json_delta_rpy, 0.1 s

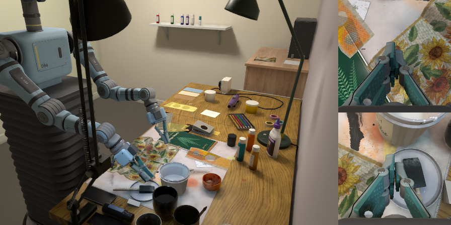R 632 -105 38, 65 17 -74, 38 -92 12, 0. L 596 127 66, 56 -25 -79, -64 -74 -22, 0. Camera 1060 -776 670, -41 81 -42, 89 45 1

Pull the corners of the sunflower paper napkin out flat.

{"right": {"position": {"x": 0.7, "y": -2.5, "z": 4.1}}}
